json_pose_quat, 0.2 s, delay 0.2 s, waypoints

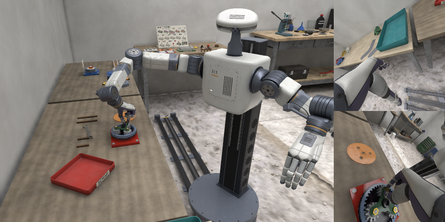R 471 -347 79, 0 0 -100, -99 -13 0, 1, tips 16 36 124, 16 59 125, 6 44 69, -10 40 61, -21 40 55. L 409 473 188, 0 0 -100, -100 0 0, 96, tips 15 12 123, 21 -106 124, 4 -106 125, -13 -107 122, -28 -104 102. Base. Camera 1121 652 705, -62 -65 -44, -72 69 -1
{"right": {"position": [0.471, -0.347, 0.079], "rotation": [0.001, 0.752, -0.660, -0.001], "gripper": 0.001, "thumb": [0.016, 0.036, 0.124], "index": [0.016, 0.059, 0.125], "middle": [0.006, 0.044, 0.069], "ring": [-0.010, 0.040, 0.061], "little": [-0.021, 0.040, 0.055]}, "left": {"position": [0.409, 0.473, 0.188], "rotation": [0.000, 0.707, -0.707, 0.000], "gripper": 0.096, "thumb": [0.015, 0.012, 0.123], "index": [0.021, -0.106, 0.124], "middle": [0.004, -0.106, 0.125], "ring": [-0.013, -0.107, 0.122], "little": [-0.028, -0.104, 0.102]}, "base": [0.000, 0.000, 0.000]}

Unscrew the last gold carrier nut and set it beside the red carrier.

{"right": {"position": [0.471, -0.347, 0.080], "rotation": [0.001, 0.793, -0.609, 0.000], "gripper": 0.000, "thumb": [0.016, 0.047, 0.120], "index": [0.018, 0.047, 0.121], "middle": [0.006, 0.044, 0.067], "ring": [-0.010, 0.041, 0.058], "little": [-0.021, 0.040, 0.053]}}
